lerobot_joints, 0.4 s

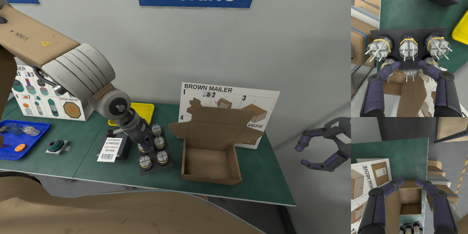R joints 144 50 -130 133 -71 25 -15, 293 -331 247, 0 0 -100, -100 0 0, 24, tips 0 -21 146, 0 20 147. L joints 112 29 -105 143 -65 -2 52, 269 151 179, 11 -19 -98, 88 47 1, 37, tips 0 27 145, 0 -27 146. Torso joints 529. Base. Head 12 52. Camera 93 15 591, 60 13 -79, 21 -98 0
{"right_j1.pos": 143.8, "right_j2.pos": 50.5, "right_j3.pos": -130.2, "right_j4.pos": 132.9, "right_j5.pos": -71.3, "right_j6.pos": 24.9, "right_j7.pos": -14.7, "right_grip.pos": 19, "right_thumb_x.pos": 0.0, "right_thumb_y.pos": -20.8, "right_thumb_z.pos": 146.1, "right_index_x.pos": 0.0, "right_index_y.pos": 19.9, "right_index_z.pos": 146.6, "left_j1.pos": 112.3, "left_j2.pos": 28.6, "left_j3.pos": -104.8, "left_j4.pos": 143.1, "left_j5.pos": -65.1, "left_j6.pos": -2.1, "left_j7.pos": 51.7, "left_grip.pos": 30, "left_thumb_x.pos": 0.0, "left_thumb_y.pos": 26.9, "left_thumb_z.pos": 145.3, "left_index_x.pos": 0.0, "left_index_y.pos": -27.0, "left_index_z.pos": 145.9, "t1.pos": 529.0, "forward.pos": 0.0, "left.pos": 0.0, "turn_left.pos": 0.0, "pan.pos": 12.0, "tilt.pos": 52.0}

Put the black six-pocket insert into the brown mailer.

{"right_j1.pos": 144.1, "right_j2.pos": 50.9, "right_j3.pos": -130.2, "right_j4.pos": 133.5, "right_j5.pos": -71.4, "right_j6.pos": 24.9, "right_j7.pos": -14.5, "right_grip.pos": 19, "right_thumb_x.pos": 0.0, "right_thumb_y.pos": -21.0, "right_thumb_z.pos": 145.9, "right_index_x.pos": 0.0, "right_index_y.pos": 20.2, "right_index_z.pos": 146.7, "left_j1.pos": 112.6, "left_j2.pos": 28.4, "left_j3.pos": -104.6, "left_j4.pos": 143.6, "left_j5.pos": -65.2, "left_j6.pos": -2.1, "left_j7.pos": 52.4, "left_grip.pos": 18, "left_thumb_x.pos": 0.0, "left_thumb_y.pos": -0.6, "left_thumb_z.pos": 134.4, "left_index_x.pos": 0.0, "left_index_y.pos": 12.2, "left_index_z.pos": 127.9, "t1.pos": 529.0, "forward.pos": -12.0, "left.pos": -13.0, "turn_left.pos": 0.5, "pan.pos": 11.9, "tilt.pos": 51.9}
